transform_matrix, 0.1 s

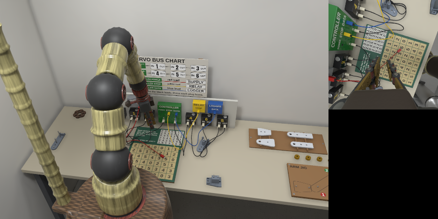R 601 78 173, 7 -14 -99, -92 -40 0, 21. Base. Camera -543 -373 1264, 74 24 -63, 27 -96 -5
matrix: 0.393 -0.917 0.066 0.601 -0.906 -0.399 -0.144 0.078 0.158 -0.003 -0.987 0.173; gripper: 0.021
base: 0.000 0.000 0.000

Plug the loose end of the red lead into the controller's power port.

matrix: 0.240 -0.970 0.037 0.590 -0.956 -0.243 -0.162 0.067 0.166 0.004 -0.986 0.160
